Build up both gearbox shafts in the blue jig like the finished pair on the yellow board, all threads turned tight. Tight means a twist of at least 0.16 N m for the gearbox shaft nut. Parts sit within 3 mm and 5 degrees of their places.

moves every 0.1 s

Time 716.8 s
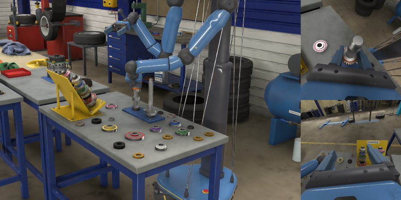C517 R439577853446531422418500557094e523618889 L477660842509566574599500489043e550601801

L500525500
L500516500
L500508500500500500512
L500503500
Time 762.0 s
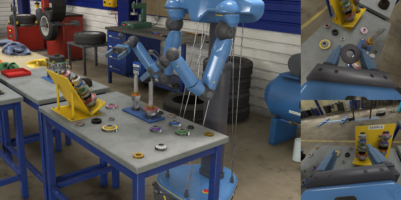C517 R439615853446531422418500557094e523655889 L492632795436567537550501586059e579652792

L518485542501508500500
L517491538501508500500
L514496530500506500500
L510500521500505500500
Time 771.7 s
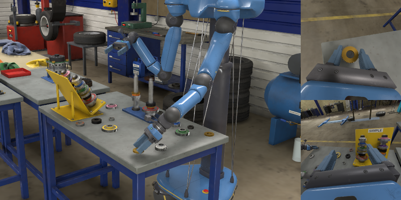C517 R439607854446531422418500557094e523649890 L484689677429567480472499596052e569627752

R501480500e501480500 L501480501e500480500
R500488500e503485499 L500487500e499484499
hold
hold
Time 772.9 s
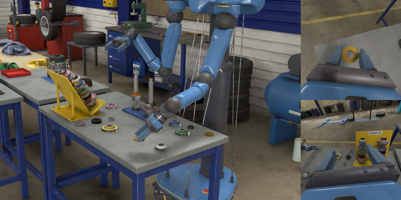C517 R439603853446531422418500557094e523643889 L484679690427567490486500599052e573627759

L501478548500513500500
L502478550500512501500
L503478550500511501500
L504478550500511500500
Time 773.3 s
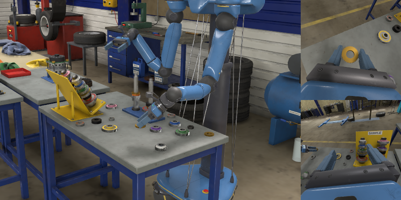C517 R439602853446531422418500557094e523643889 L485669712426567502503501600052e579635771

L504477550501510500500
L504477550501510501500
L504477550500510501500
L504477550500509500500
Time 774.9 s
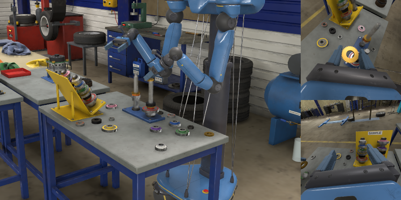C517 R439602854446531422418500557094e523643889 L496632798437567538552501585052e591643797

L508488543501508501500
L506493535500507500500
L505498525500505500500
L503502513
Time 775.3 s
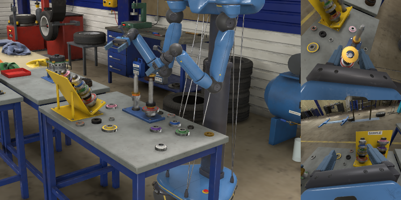C517 R439602854446531422418500557094e523643889 L499630811440567544560501580052e592643799

L501505504
hold
hold
hold
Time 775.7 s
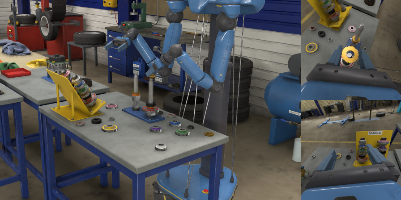C517 R439602853446531422418500557094e523643889 L499631812440567544560501580052e593643800

L500506500
L500512499
L500514499
L500514500
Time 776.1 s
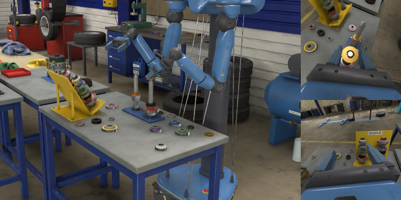C517 R439602854446531422418500557094e523643889 L498635811440567544560501580052e596644800

L500515500
L500515500
L500519500
L501526500
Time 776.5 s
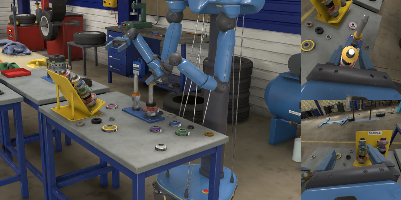C517 R439602854446531422418500557094e523643889 L498644812440567544560501580052e600644802

L501532499
L500538499
L500540500
L501539500
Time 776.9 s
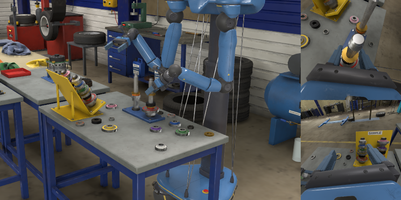C517 R439602854446531422418500557094e523643889 L498661812440567544560501580052e607644803

L500533500
L500525499
L500515500
L501508500500500500512
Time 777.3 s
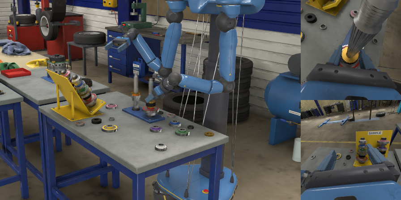C517 R439602854446531422418500557094e523643889 L498671812440567544560500580052e610644804

L501503500
hold
L500500500
hold
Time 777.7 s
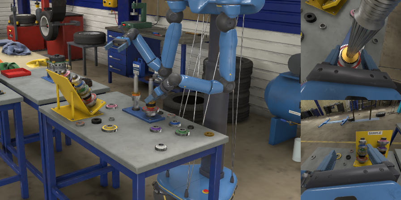C517 R439602853446531422418500557094e523643889 L498671812440567544560500580064e610644804

hold
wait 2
L505494496
L510489493
L513486490
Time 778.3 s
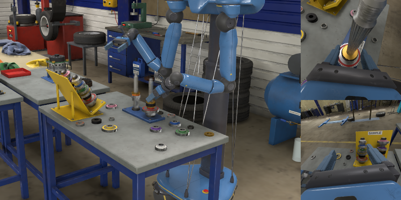C517 R439602854446531422418500557094e523643889 L501668810440567544560500580064e612644804

L513485488
L507489484499502501500
L499496479497504502500
L489502472497504503500
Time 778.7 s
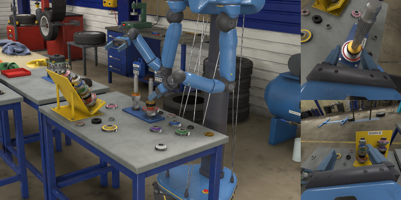C517 R439602854446531422418500557094e523643889 L503665802440567545563504578064e611644805

L479505467
L470508465500498501500
L463510467501495500497
L459511471502493500500
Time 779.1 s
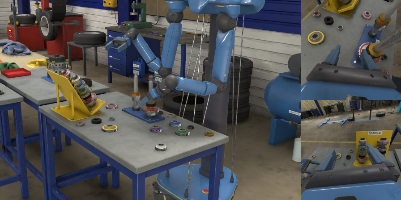C517 R439602853446531422418500557094e523643889 L491668788439566544561504579064e597644799

L457510474502492500500
L456511476502491499500
L455512478502491499500
L454513479501490499500
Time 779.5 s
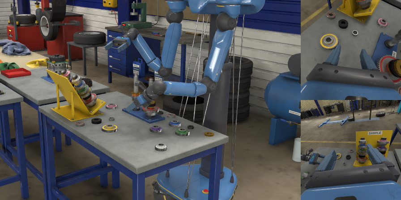C517 R439602854446531422418500557094e523643889 L472673777434565539551500586061e582641791

L454514479500489499500
L454515480500489499500
L456516481500488499500
L461517483499488499500
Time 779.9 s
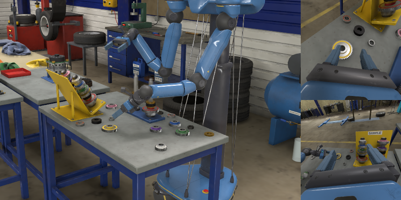C517 R439602854446531422418500557094e523643889 L450681767430566527534499594061e566634785

L467518486499489499500
L477516491499492499500
L486514495499495499500
L494511498
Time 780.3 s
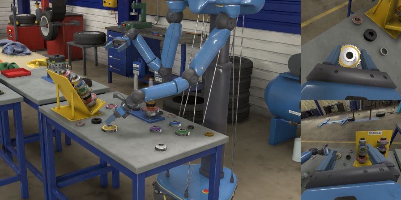C517 R439603854446531422418500557094e523643889 L441687763428567519525499597061e555627782

L499507500499499500500
L500504500
hold
hold
hold
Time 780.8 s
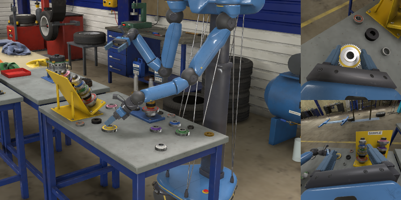C517 R439602854446531422418500557094e523643889 L441689763428567518524500597061e554627782

L500505501
L500510501
L500509501
L501506501
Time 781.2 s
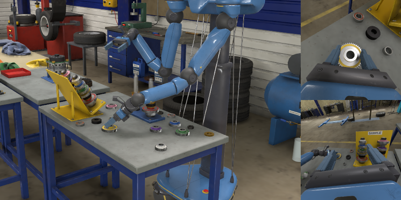C517 R439602854446531422418500557094e523643889 L441692763428567518524500597061e553626781

L500503500
L500501500
hold
L501500500500500500460
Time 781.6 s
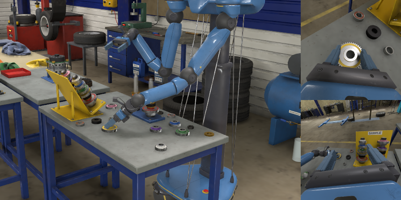C517 R439602854446531422418500557094e523643889 L441693763428567518524500597061e552626781

L500500500500500501460
L500500500500500500460
L501499500500500500460
L500499500500500500460
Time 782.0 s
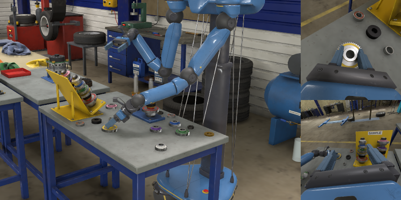C517 R439603854446531422418500557094e523643889 L441693764428567518524500597043e553626781

L500499500500500500490
L500499500500500500490
L500499500500500500490
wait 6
L500498500
hold
hold
L500490500
L501482500
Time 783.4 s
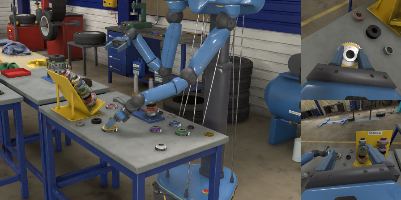C517 R438603853446531422418500557094e523643889 L441692764429568518524500597043e553626782

L503473503500502501500
L509467508500505501500
L515460514500508501500
L519457519500509501500
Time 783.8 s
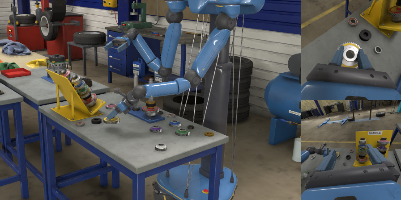C517 R438603853446531422417500557094e523643889 L444679767430568523531500595043e559631784

L523456522500508501500
L525456523501508501500
L527456524501507501500
L528456525500506501500
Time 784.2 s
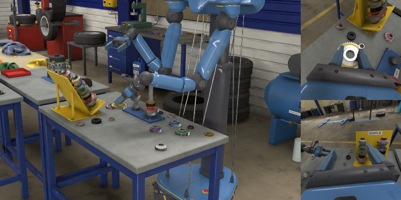C517 R438603853446531422417500556094e523643889 L455661776433567531541500591043e568636788

L529458526500506501500
L529459526500506501500
L530459526501505501500
L531460526501504501500
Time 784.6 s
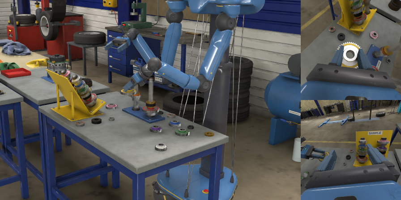C517 R438603853446531422417500556094e523643889 L468644787435567536548500588043e574638791

L533462527500504500500
L534464528500504500500
L536469529501504501500
L537474529501504501500
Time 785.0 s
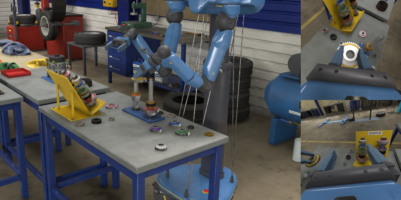C517 R438603853446531422417500557094e523643889 L482629799437567539553500585043e579640795

L535481528501505501500
L531489524500505501500
L526497519500505500500
L519501514501504500500
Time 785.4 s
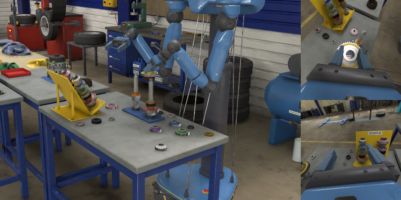C517 R439602854446531422417500557094e523643889 L496625810440567543558500581043e586642798

L510504508
L504504503
L501502501
hold
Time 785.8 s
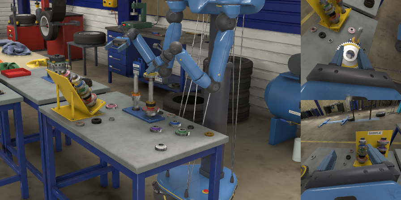C517 R439602853446531422418500557094e523643889 L498627812440567544560500580043e590643799

hold
hold
L501504500
L501510500
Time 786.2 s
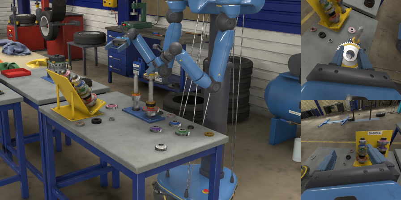C517 R438603853446531422418500557094e523643889 L498629812440567544560500580043e590643799

L501513500
L501513500
L501513500
L501513500
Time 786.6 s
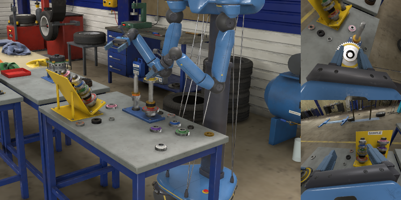C517 R439603853446531422418500557094e523643889 L498635812440567544560500580043e595644800

L501516500
L501520500
L501528500
L501534500
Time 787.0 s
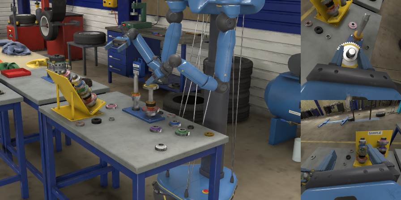C517 R439602853446531422418500557094e523643889 L498647812440567544560500580043e601644802

L501538500
L501537500
L501530500
L501522499
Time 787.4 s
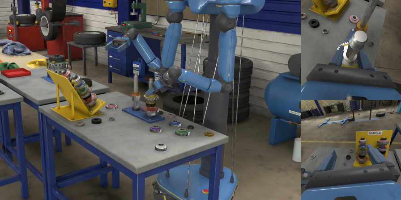C517 R439603853446531422418500557094e523643889 L498662812440567544560500580043e608644803

L501514499
L500508500499500500511
L500502500
hold
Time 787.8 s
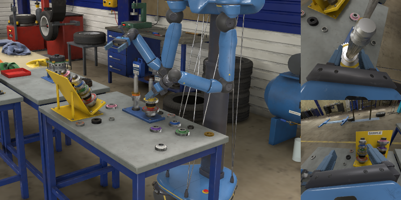C517 R439602854446531422418500557094e523643889 L498665812440567544560501580054e609644804

hold
L501501500
hold
hold
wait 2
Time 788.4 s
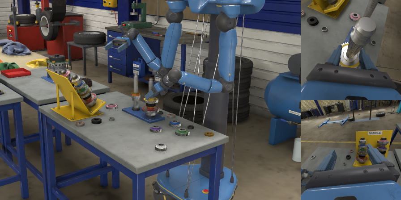C517 R439603854446531422418500557094e523643889 L498665812440567544560500580054e609644804

L505495497500500500508
L509489493
L513485490
L516484488
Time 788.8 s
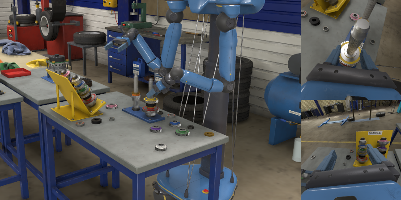C517 R439602854446531422418500557094e523643889 L502661809440567544559501580062e611644804

L517490484500501500500
L517499478
L520506471
L524510465500500499500
